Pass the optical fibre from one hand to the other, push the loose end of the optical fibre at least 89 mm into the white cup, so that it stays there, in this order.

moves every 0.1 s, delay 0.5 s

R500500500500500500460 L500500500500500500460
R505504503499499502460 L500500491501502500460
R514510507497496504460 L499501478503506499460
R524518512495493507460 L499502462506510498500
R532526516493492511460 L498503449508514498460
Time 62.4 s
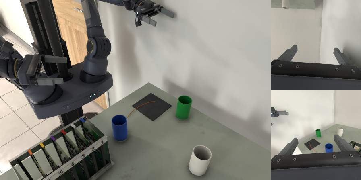C539 R439592392598514515515507401110e336550436 L532579472568516429573495568110e429566560

R536530519493490512460 L495505440509518498460
R538532520492489513461 L493507438509519498460
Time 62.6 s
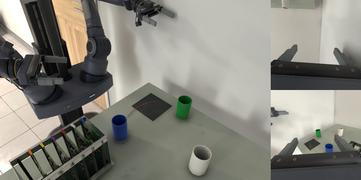C539 R439592392598515515515507401109e336550436 L532579472568516428573495568110e429566560

R536532518492490513500 L491509440510520497466
R535532518491490513500 L489510442511521497500
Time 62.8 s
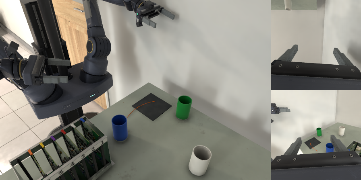C539 R443595394596519519518505402080e337550434 L532580466564517425576492564100e432565559

R534533517491489513500 L488511446512523497500
R534534517491489513500 L487513450512523496500
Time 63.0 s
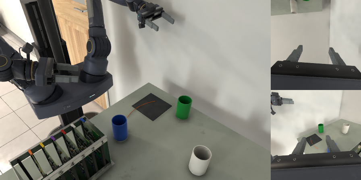C539 R450601398593528524524501403051e341549429 L532580455556522420583487554071e440561556

R532535516492489513500 L487514456512523496500
R531536516491489514500 L488514463512523497500
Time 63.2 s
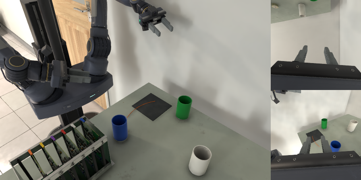C539 R458608401588538529532499405023e347548423 L530582442545527415589483541043e451558552

R530537515491489514500 L490514470512524497500
R528537514491489514500 L492514477511523497500
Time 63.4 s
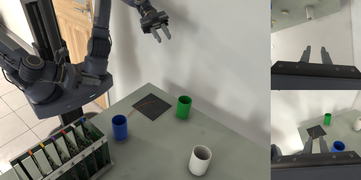C539 R466615405581548533540496408020e354548417 L528585429531533411594478525030e459554544

R526539513491488514500 L494514483511523497500
R525542511490488514500 L496514488512524497500
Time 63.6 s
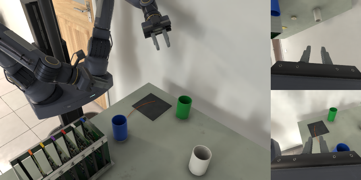C539 R473622408573558536547495412020e364549412 L525588419517541410596474507030e466551535

R521542509491490513500 L500513494513523497500
R517540508493491511500 L503511500512523497500e518511455
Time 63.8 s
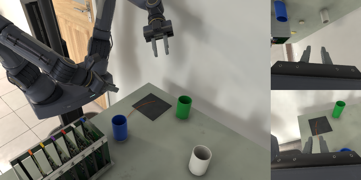C539 R480630411564567538555495417020e375550409 L523591411503549413595472487030e470549523

R513536507495494507500 L508509505512523497500
R511530506 L513508509512524497500
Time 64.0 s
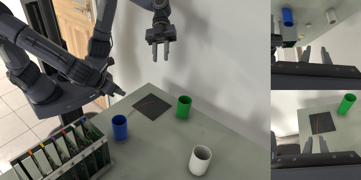C539 R486638414553576538562496422020e387552408 L522594407490556418591471470030e473548513

R507521505 L514506511511521497500
R504514503 L513503511509516498500
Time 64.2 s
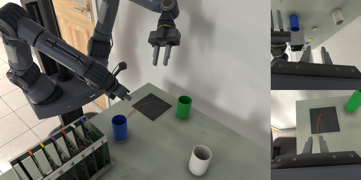C539 R491648416541583537569498428020e399556409 L522597405478563426583473452030e476549503

R501508502 L509501508506510498500
L503500503502504499500
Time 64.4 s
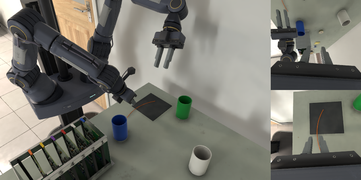C539 R495656418532588536574500433020e410560411 L523599405468570437573476436030e480551494

L498499501500501500500
hold
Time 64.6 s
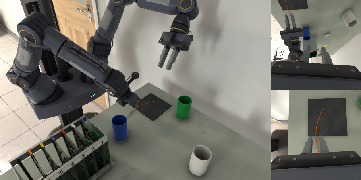C539 R497662419531588535575500433020e415564412 L526601407460576449561481423030e485555485

hold
hold
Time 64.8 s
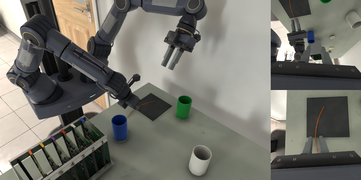C539 R498665419531588535574500433020e418566411 L529602409456580458552485416030e490559479

hold
R498498500 L498499500
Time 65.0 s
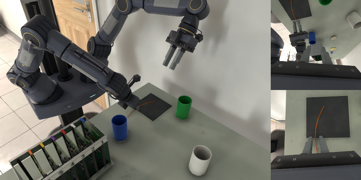C539 R498665420531588535574500433020e418566411 L530602409456580460550485415030e491561478

hold
R498499500
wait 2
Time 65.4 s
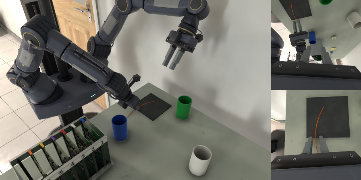C539 R498665420531588535574500433020e418566411 L530602409455580460551485415030e491561478

hold
R499501500
